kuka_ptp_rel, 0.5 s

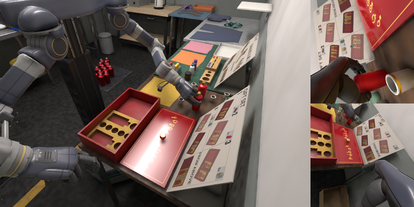R joints 82 69 -56 73 93 -98 -62, 425 -479 203, 0 0 -100, 65 76 0, 96, tips 15 -12 123, 23 106 124, 6 106 125, -10 40 66, -21 39 60. L joints 46 48 -97 94 -10 -49 0, 597 140 75, 69 48 -55, -57 82 0, 44, tips 15 -17 124, 24 -75 125, 7 -76 125, -9 -41 58, -21 -40 52. Torso joints 578. Base. Camera 715 -550 631, -35 66 -66, 88 47 0

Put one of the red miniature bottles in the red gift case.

R: PTP_REL {A1 0.05, A2 -0.03, A3 0.00, A4 0.03, A5 0.00, A6 -0.01, A7 -0.03}
L: PTP_REL {A1 -4.46, A2 10.86, A3 6.88, A4 10.46, A5 23.46, A6 -13.05, A7 -6.40}
L: GRIP(29.3)
L: SET_thumb({thumb_x 1.5, thumb_y -1.1, thumb_z 0.2})
L: SET_ring({ring_x -0.9, ring_y -0.7, ring_z -0.7})
L: SET_little({little_x -0.6, little_y -1.7, little_z -1.4})
